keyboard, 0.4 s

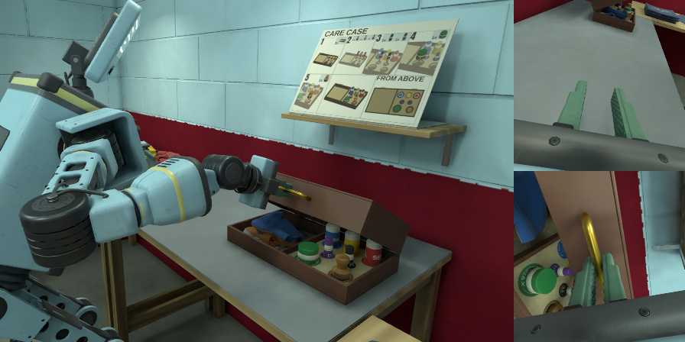R 77 270 862, 69 37 63, 27 -93 24, 10. L -449 354 1523, 74 28 -61, -64 1 -77, 31. Base. Camera 477, 1 25 97, 100 -3 0

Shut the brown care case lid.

R> a14 f29 s12 i1 l2 x3
